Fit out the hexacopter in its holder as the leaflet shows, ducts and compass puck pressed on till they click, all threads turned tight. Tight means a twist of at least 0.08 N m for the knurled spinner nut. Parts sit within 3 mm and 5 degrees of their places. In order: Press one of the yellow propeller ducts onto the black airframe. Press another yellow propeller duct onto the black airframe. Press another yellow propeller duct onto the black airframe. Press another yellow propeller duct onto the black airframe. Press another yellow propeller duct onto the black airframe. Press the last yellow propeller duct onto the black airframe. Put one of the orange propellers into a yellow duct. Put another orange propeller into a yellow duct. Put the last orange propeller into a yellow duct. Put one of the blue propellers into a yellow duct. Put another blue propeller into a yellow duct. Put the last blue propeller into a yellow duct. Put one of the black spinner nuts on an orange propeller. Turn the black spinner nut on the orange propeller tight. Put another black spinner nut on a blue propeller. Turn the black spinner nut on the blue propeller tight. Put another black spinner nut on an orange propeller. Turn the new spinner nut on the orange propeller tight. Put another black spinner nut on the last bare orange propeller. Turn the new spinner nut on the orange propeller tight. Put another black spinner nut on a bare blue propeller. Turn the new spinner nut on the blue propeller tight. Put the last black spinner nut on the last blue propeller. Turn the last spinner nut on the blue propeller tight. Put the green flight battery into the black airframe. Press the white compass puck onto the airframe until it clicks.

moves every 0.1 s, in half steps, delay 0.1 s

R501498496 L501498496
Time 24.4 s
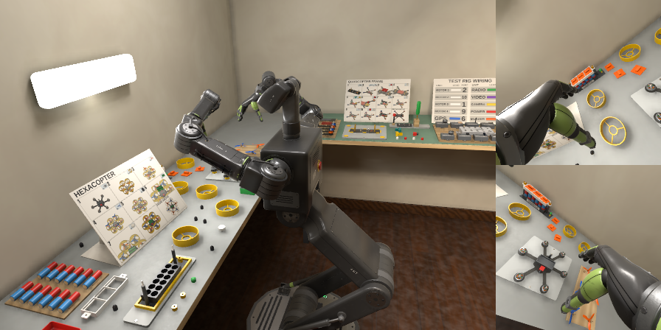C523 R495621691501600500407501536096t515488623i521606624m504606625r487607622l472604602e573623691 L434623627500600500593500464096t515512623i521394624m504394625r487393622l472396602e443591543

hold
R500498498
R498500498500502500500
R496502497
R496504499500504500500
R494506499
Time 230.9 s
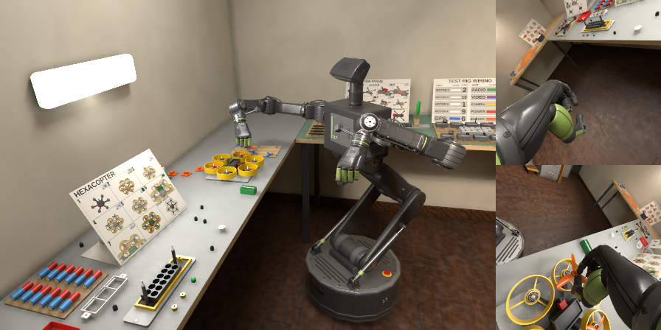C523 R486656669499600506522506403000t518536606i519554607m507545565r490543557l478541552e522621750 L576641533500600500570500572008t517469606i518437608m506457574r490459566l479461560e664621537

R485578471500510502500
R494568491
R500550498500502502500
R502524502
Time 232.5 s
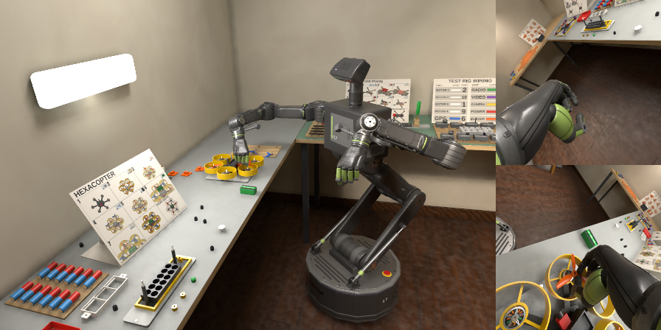C523 R484673663498600507516507402000t518536606i519554607m507545565r490543557l478541552e519627745 L576641533500600500570500572008t517469606i518437608m506457574r490459566l479461560e663621537

R500508500
R500508500
R500504500
R502502500
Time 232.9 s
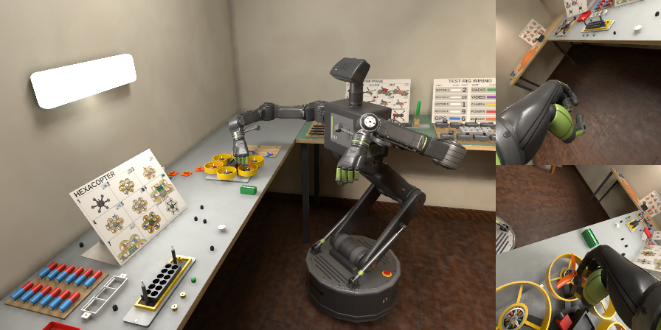C523 R483675663498600507516507402000t518536606i519554607m507545565r490543557l478541552e519628745 L576641533500600500570500572008t517469606i518437608m506457574r490459566l479461560e663621537

R502502502
R502504502
hold
R502502502
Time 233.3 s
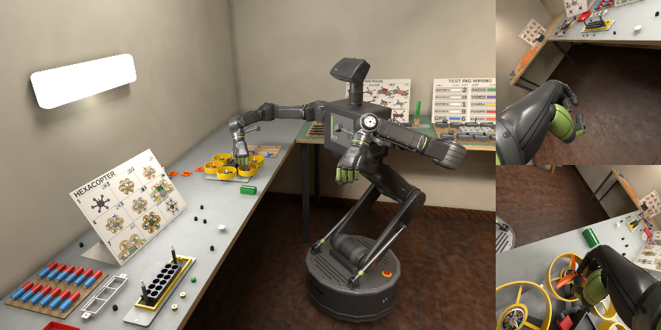C523 R483676663498600507516507402000t518536606i519554607m507545565r490543557l478541552e519629745 L576641533500600500570500572008t517469606i518437608m506457574r490459566l479461560e663621537

hold
hold
hold
R502500500
R502502500
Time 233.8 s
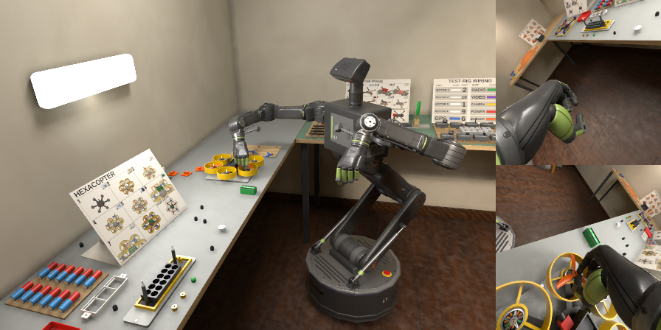C523 R483676663498600507516507402000t518536606i519554607m507545565r490543557l478541552e519629745 L576641533500600500570500572008t517469606i518437608m506457574r490459566l479461560e663621537

R502504502
R502506502
R502506502
R500504500t501502499i500498499
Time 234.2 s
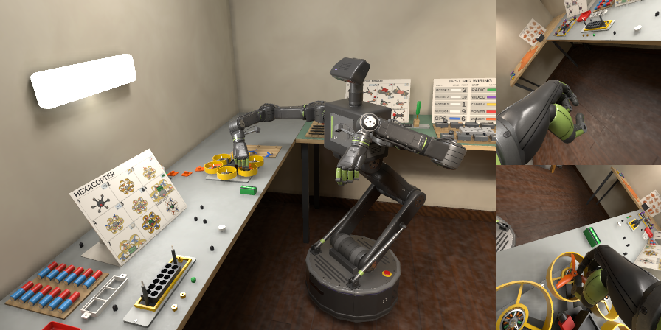C523 R484678663498600507516507402000t517536606i519554607m507545565r490543557l478541552e519629745 L576641533500600500570500572008t517469606i518437608m506457574r490459566l479461560e664621537

R500500502496500499500t500501500i500499500
R500498502494500497500t500499500i500501500
Rt500497500i500503500
R500496502498502500500t500494501i500505500
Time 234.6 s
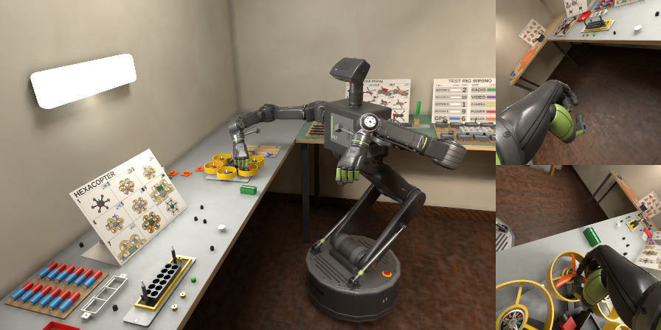C523 R483678663500600505516505401000t518535606i519555607m507545565r490543557l478541552e519630745 L576641533500600500570500572008t517469606i518437608m506457574r490459566l479461560e663621537

Rt500494500i499507500m500499504r500500503l500499503
R502498502t500498500m500500506r500500504
Rm500499507r500500504
Rt500502500m500500505r500498505l501498503
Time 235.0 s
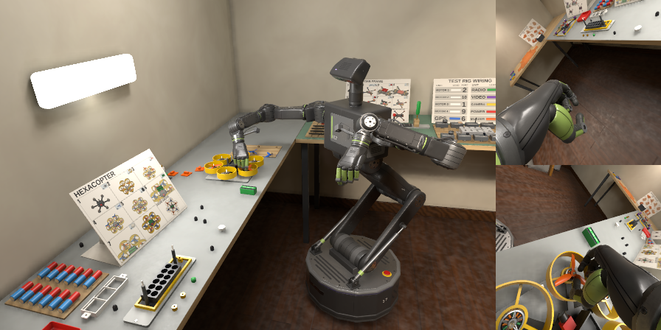C523 R483678663500600504515504401008t518530606i518562607m507544570r490542560l478540555e519630745 L576641533500600500570500572008t517469606i518437608m506457574r490459566l479461560e664621537

Rt500501500m500500502l501498503
Rm500500502r500498504l501499503
Rt500499500i500502500r500500502
Rr500500501
R502496500t500498500i500502500l500501501
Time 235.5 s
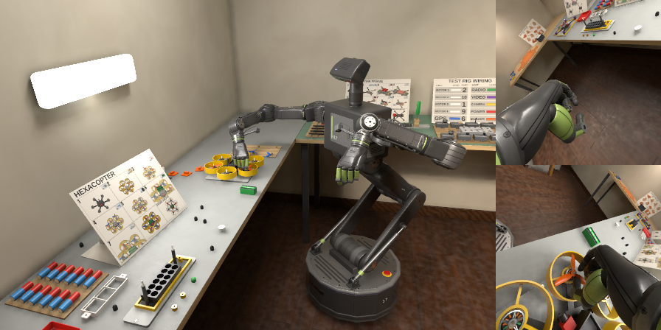C523 R483678663500600504515504401008t518531606i518564608m507543574r490540566l479538558e519630745 L576641533500600500570500572008t517469606i518437608m506457574r490459566l479461560e663621537

R500492500
R500492502
R500490502
R500488502
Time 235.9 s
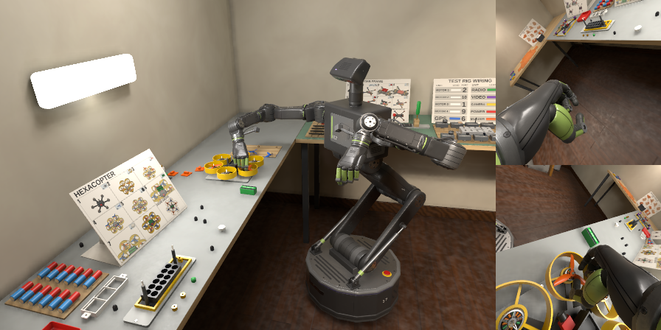C523 R483677663500600504515504401010t518529606i518565608m507543574r490540566l479539559e519630745 L576641533500600500570500572008t517469606i518437608m506457574r490459566l479461560e663621537

R500488500
R502488500
Re500492500
R502496502
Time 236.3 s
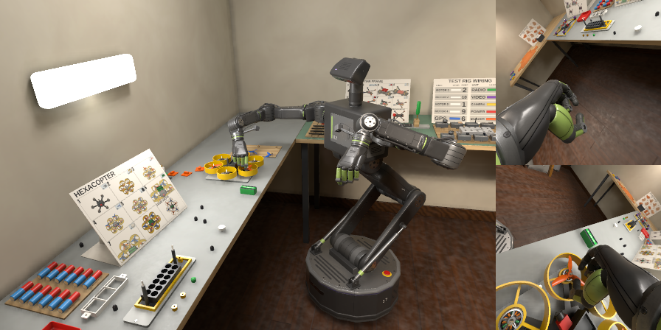C523 R483675663500600504515504401010t518529606i518565608m507543574r490540566l479539559e519629745 L576641533500600500570500572008t517469606i518437608m506457574r490459566l479461560e664621537

hold
hold
R501474504t500501500
R502450511502500500500t500503499i500497499m500500499r500500499l500500499
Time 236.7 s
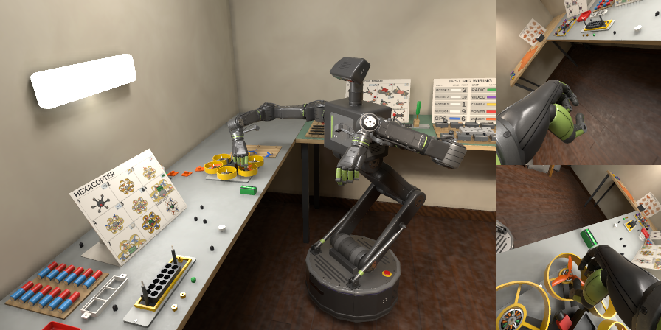C523 R483675663500600504515504401010t518529606i518565608m507543574r490540566l479539559e519628745 L576641533500600500570500572008t517469606i518437608m506457574r490459566l479461560e664621537

R505436529506504501500t499500500i499500500m499500500r501500500l500500501
R508432552508506500500t500502499i500498499m500500499r500500499l501500500
R510448577510508500500t500499501i500500501m500500501r500500501l501500501
R511468594510508500500e533480553
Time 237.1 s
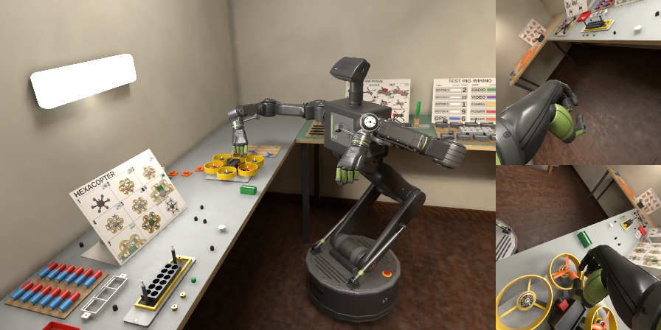C523 R484661671500600508512508401007t517531606i518563607m506543574r490540565l479539559e521624748 L576641533500600500570500572008t517469606i518437608m506457574r490459566l479461560e664621537

R512484600510508500500
R511494602510508500500
R512498600512508500500
R511500602512506500500
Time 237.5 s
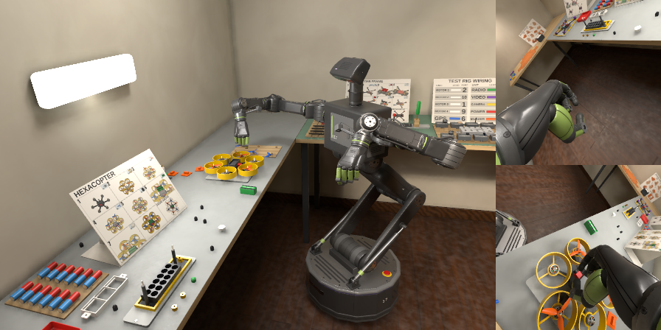C523 R486658696500598518505518402008t517530607i518563608m506543575r490540566l479539560e532622764 L576641534500600500570500572008t517469606i518437608m506457574r490459566l479461560e664621537

R511500602510506500500
R512502600510508500500
R512506600512508500500
R512514598512508500500
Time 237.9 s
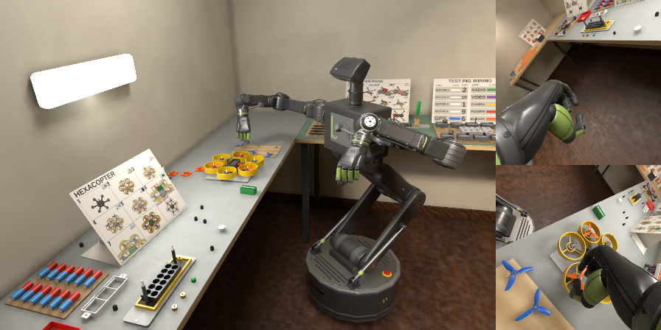C523 R489659716501597524500524403008t517530607i518563608m506543575r490540566l479539560e540622772 L576641534500600500570500572008t517469606i518437608m506457574r490459566l479461560e664621537

R510532589510508500500
R508552577510508500500
R506572554510508500500
R504580531510506500500
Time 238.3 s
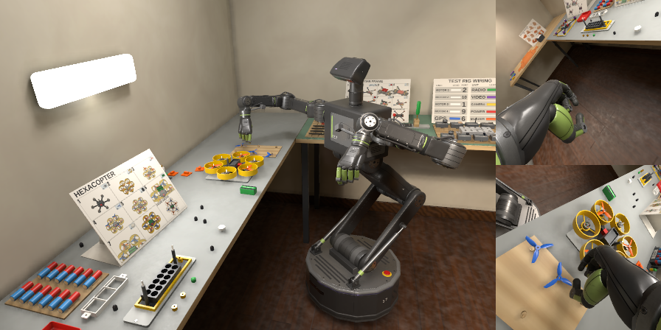C523 R491668735502595532494532405008t517530607i518563608m506543575r490540566l479539560e550624779 L576641534500600500570500572008t517469606i518437608m506457574r490459566l479461560e664621537

R501566514
R500546502
R500524498
hold
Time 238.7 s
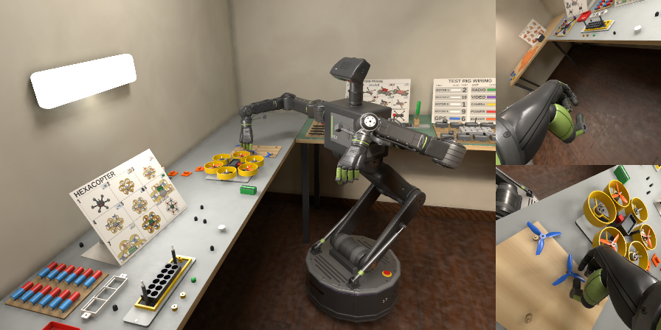C523 R491681739503593535492536407008t517530607i518563608m506543575r490540566l479539560e552624781 L576641534500600500570500572008t517469606i518437608m506457574r490459566l479461560e664621537

hold
R500498500
hold
R500506500
R500514502502498500500
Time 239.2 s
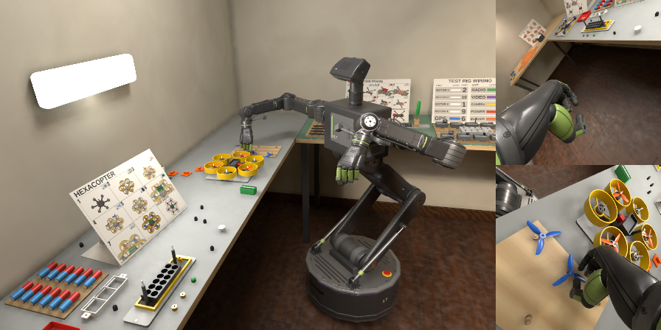C523 R491681738503594535492535407008t517530607i518563608m506543575r490540566l479539560e552624781 L576641534500600500570500572008t517469606i518437608m506457574r490459566l479461560e664621537

R500518502
R498516500500498500500
hold
hold
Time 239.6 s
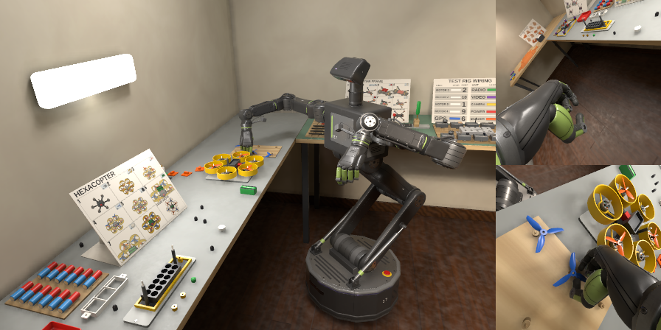C523 R491685739502593536494536407008t517530607i518563608m506543575r490540566l479539560e552625781 L576641534500600500570500572008t517469606i518437608m506457574r490459566l479461560e664621537

Rt500505500i501495500
hold
Ri500495500
Ri500495500
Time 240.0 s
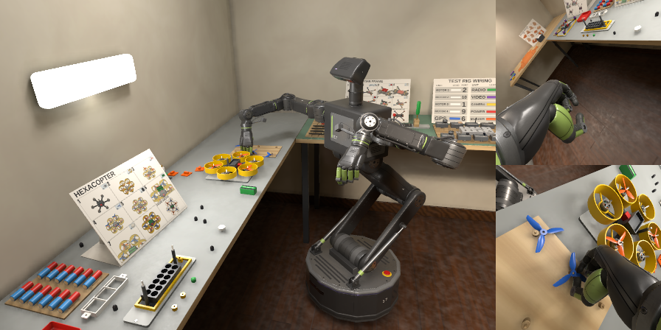C523 R491685739502593536494536407002t518534607i519559608m506543575r490540566l479539560e552625780 L576641534500600500570500572008t517469606i518437608m506457574r490459566l479461560e664621537

Rt500501500i500495500
Rt500502499i501494499
Rt500498499i500499499
Rt500501498i500498498m500500498r500500499l500500499
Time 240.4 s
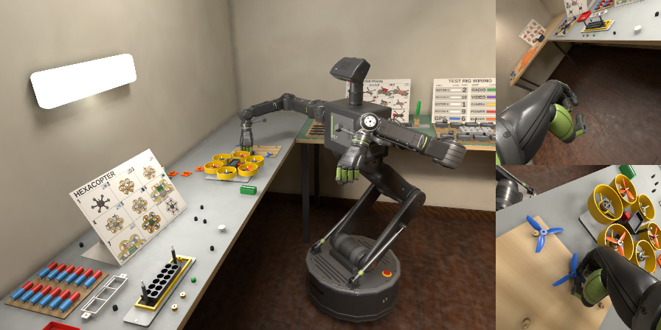C523 R491685739502593536494536407000t517535607i519554608m506543575r490540566l479539560e552625780 L576641534500600500570500572008t517469606i518437608m506457574r490459566l479461560e664621537

Rt500502498i500498498m500500497r500500497l500500497
R500494500i500497499m500500497
R500488500t500502499m500500497r500500497l500500497
R500482500m500500497r500500497
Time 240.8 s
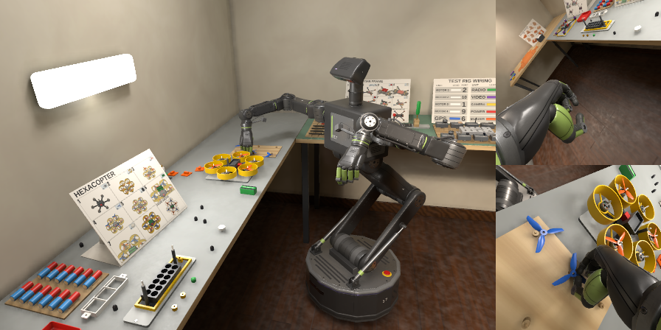C523 R491684739502593536494536407000t517535605i519554608m506543572r490540564l479539557e552625780 L576641534500600500570500572008t517469606i518437608m506457574r490459566l479461560e664621537

R502480500t501503499i501497498m500500497r500500497l501501498
R502486498m500500497l501501498
R500494498
Rt500503499i500497499m500501498r500501498l500501498
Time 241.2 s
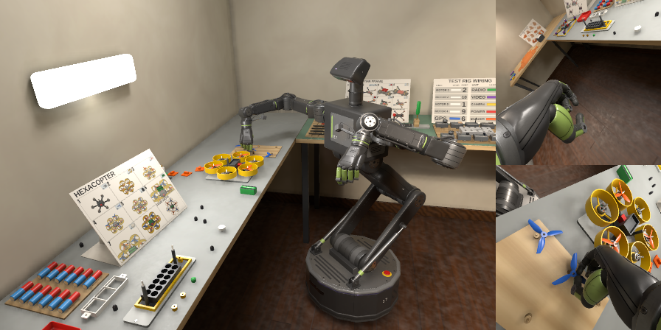C523 R491681739502593536494536407000t518536606i519553607m507543568r490540560l479540555e552624781 L576641534500600500570500572008t517469606i518437608m506457574r490459566l479461560e664621537

hold
hold
hold
hold
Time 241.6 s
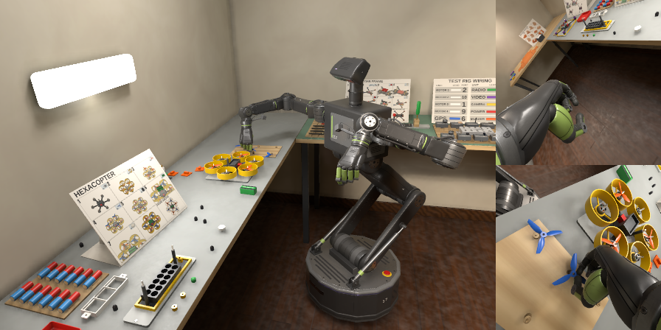C523 R491681739502593536494536407000t518536606i519553608m507544566r490541559l479541553e552625781 L576641534500600500570500572008t517469606i518437608m506457574r490459566l479461560e664621537

R498500498
hold
hold
hold
R502476500
